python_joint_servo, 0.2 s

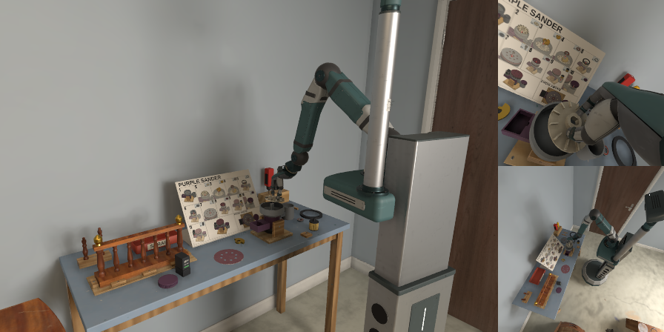R joints -13 42 124 -24 18, 538 135 193, -1 18 -98, 100 -2 -1, 17, tips 15 22 124, 15 62 126, 7 45 62. Torso joints 819. Base. Camera -699 892 684, 87 -43 -23, -45 -90 0
arm.servo_j([-0.225, 0.726, 2.171, -0.414, 0.307])
arm.gripper.move(0.017)
arm.move_thumb(0.015, 0.022, 0.124)
arm.move_index(0.015, 0.062, 0.126)
arm.move_middle(0.007, 0.045, 0.062)
torso.move(0.819)
base.move(0.000, 0.000, 0.000)

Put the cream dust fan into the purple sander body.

arm.servo_j([-0.251, 0.745, 2.153, -0.414, 0.312])
arm.gripper.move(0.002)
arm.move_thumb(0.016, 0.032, 0.122)
arm.move_index(0.017, 0.053, 0.123)
arm.move_middle(0.007, 0.045, 0.063)
